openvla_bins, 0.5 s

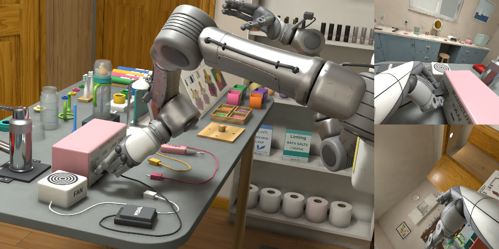R 143 -317 1790, -89 0 -45, -35 -62 70, 104, tips 9 -10 133, 25 112 135, 7 113 135, -11 113 131. L -206 104 1519, -74 54 40, 28 -29 91, 12, tips 15 -30 134, 16 -71 135, 7 -46 70, -11 -45 64. Camera 652, 7 -94 -32

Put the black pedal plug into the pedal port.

128 128 128 128 128 128 255 128 128 128 128 128 128 128 128 128 128 128 128 141 133 124 129 123 129 33 128 128 129 128 128 128 128 127 133 128 129 132
